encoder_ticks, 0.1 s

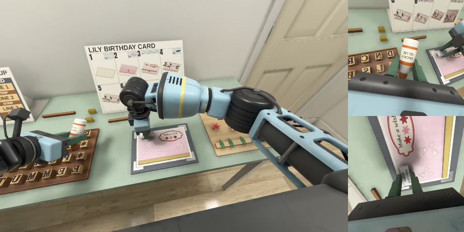R joints 105 3 -84 77 -104 92 -17, 510 44 30, -1 0 -100, -100 0 1, 24. L joints 91 78 -74 136 46 -48 46, 488 261 109, 67 -32 -66, -43 -90 0, 33. Torso joints 386. Base. Head -10 49. Camera 198 -14 480, 64 -12 -76, -18 -98 0
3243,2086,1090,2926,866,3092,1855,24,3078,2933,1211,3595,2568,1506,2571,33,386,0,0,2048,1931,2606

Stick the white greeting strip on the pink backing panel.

3238,2086,1085,2923,859,3085,1853,21,3078,2933,1211,3595,2568,1506,2571,23,386,0,0,2048,1932,2606
